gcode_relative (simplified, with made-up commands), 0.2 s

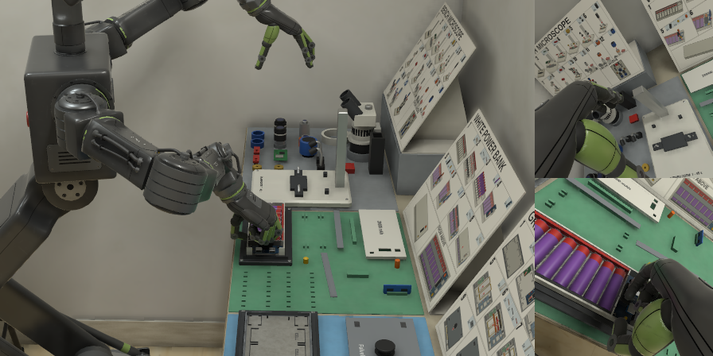R 374 -210 813, -10 14 -98, 97 -19 -13, 14, tips 17 26 106, 17 68 108, 7 43 74, -10 40 66, -22 39 59. L 491 68 1116, 0 0 -100, -100 0 0, 96, tips 15 12 123, 21 -106 124, 4 -106 125, -13 -107 122, -28 -104 102. Base. Camera 112 -1842 1743, 16 89 -43, 98 -17 1

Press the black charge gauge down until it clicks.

T1 G91 G1 X1.5 Y-0.1 Z9.3 A0.0 B0.0 C0.0 S10.1
T1 M100 (thumb) 0.0 1.2 0.6
T1 M100 (index) -0.1 -3.4 -0.8
